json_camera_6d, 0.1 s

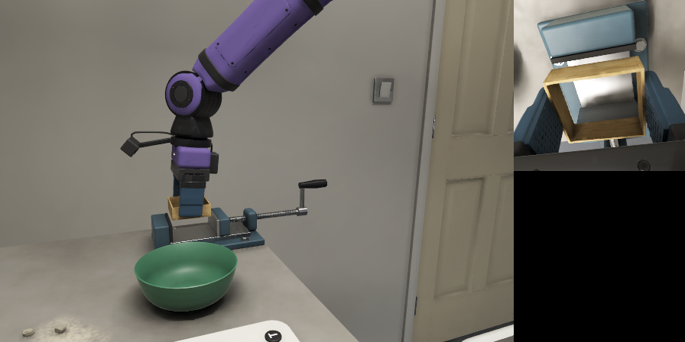R -125 57 641, -10 98 16, -34 -19 92, 69. Camera 1176, 0 -98 -21
{"arm": {"position": [-0.125, 0.057, 0.641], "rotation": [-0.937, -0.034, -0.349, -0.337, -0.188, 0.923], "gripper": 0.069}}

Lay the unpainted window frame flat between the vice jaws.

{"arm": {"position": [-0.122, 0.065, 0.645], "rotation": [-0.937, -0.034, -0.349, -0.337, -0.188, 0.923], "gripper": 0.059}}
